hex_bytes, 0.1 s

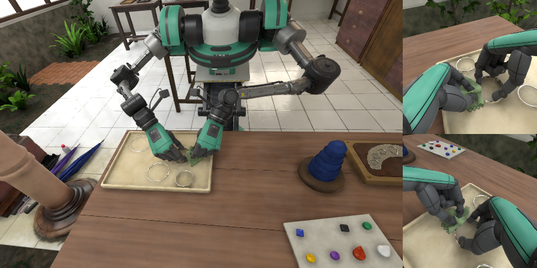R -110 489 410, 46 88 14, 28 0 -96, 19, tips 17 23 125, 14 70 126, 7 43 74, -10 40 66, -21 39 59. L -70 494 409, -49 87 7, 14 0 99, 0, tips 14 -43 123, 16 -59 125, 7 -45 62, -10 -43 56, -22 -42 51. Base. Camera 515, -6 70 71, 100 9 0

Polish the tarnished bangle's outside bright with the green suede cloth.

8047F57FD8DC7F9674A108008008007F980880D80080080080080080080080080081685C80686C7FF74DFFF800800800800800800800800800800800800800800800800800800
